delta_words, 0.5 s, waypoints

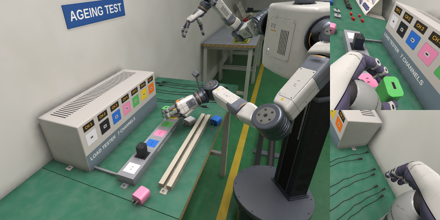R 154 264 1381, 0 100 0, -99 0 -16, 96, tips 15 -12 123, 21 106 124, 4 106 125, -13 107 122, -28 104 102. L -22 499 889, -76 52 38, 48 6 88, 34, tips 15 -22 124, 23 -71 125, 7 -71 125, -10 -42 56, -22 -42 51. Base. Camera 608, -3 49 87, 100 7 0

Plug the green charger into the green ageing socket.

R right 0 L down 21 tipaway 5 ccw 3 tipleft 2 close 15t503469490i498516496m499515494r500500500l500500500 B500500500
